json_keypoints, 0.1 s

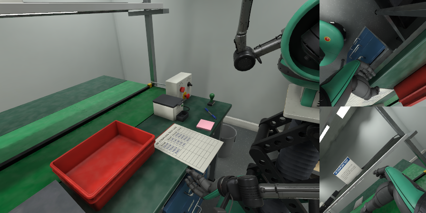R 457 58 1401, 44 89 -6, 90 -44 7, 96, tips 15 -12 123, 21 106 124, 4 106 125, -13 107 122, -28 104 102. L 288 350 767, 98 -21 -2, 1 -1 100, 31, tips 15 -23 125, 21 -70 125, 4 -70 125, -12 -71 122, -27 -72 109. Camera 102 727 1300, 54 -68 -48, -80 -59 -7
{"right": {"points": [403.3, -49.8, 1408.5, 404.6, 83.0, 1396.8, 508.4, 32.1, 1405.4], "thumb": [15.0, -12.0, 123.1], "index": [21.1, 105.6, 124.2], "middle": [4.0, 106.3, 125.3], "ring": [-12.5, 106.7, 121.6], "little": [-28.1, 104.4, 102.2]}, "left": {"points": [170.6, 375.5, 768.9, 288.2, 349.8, 792.9, 287.5, 350.2, 741.4], "thumb": [14.7, -23.5, 124.7], "index": [21.0, -69.9, 125.3], "middle": [4.2, -69.9, 125.1], "ring": [-12.3, -70.5, 122.0], "little": [-27.4, -72.3, 109.3]}}

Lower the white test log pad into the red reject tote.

{"right": {"points": [403.3, -50.0, 1408.4, 404.5, 82.8, 1396.8, 508.4, 31.9, 1405.4]}, "left": {"points": [172.3, 337.0, 764.3, 289.9, 311.8, 789.2, 289.5, 312.1, 737.4], "thumb": [14.9, -23.3, 124.4], "index": [20.9, -69.9, 124.9], "middle": [4.2, -69.7, 125.1], "little": [-27.2, -73.0, 109.3]}}
